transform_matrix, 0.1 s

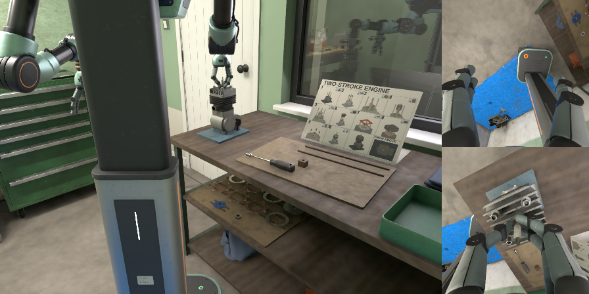R 635 -222 252, 1 0 -100, 40 -92 0, 2, tips 0 -11 144, 12 9 146, -12 9 146. L 277 251 240, 0 0 -100, 0 -100 0, 126, tips 0 75 145, 12 -74 147, -12 -74 147. Base. Camera -784 -250 540, 92 3 -40, 2 -100 -2
right matrix: 0.915 0.402 0.014 0.635 0.402 -0.915 0.005 -0.222 0.015 0.001 -1.000 0.252; gripper: 0.002; thumb: 0.000 -0.011 0.144; index: 0.012 0.009 0.146; middle: -0.012 0.009 0.146
left matrix: 1.000 -0.002 -0.002 0.277 -0.002 -1.000 -0.004 0.251 -0.002 0.004 -1.000 0.240; gripper: 0.126; thumb: 0.000 0.075 0.145; index: 0.012 -0.074 0.147; middle: -0.012 -0.074 0.147
base: 0.000 0.000 0.000

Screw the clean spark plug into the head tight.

right matrix: 0.994 -0.111 0.015 0.636 -0.112 -0.994 0.005 -0.223 0.015 -0.007 -1.000 0.253; gripper: 0.000; thumb: 0.000 0.018 0.127; index: 0.012 -0.014 0.134; middle: -0.012 -0.013 0.135
left matrix: 1.000 -0.002 -0.002 0.277 -0.002 -1.000 -0.005 0.251 -0.002 0.005 -1.000 0.241
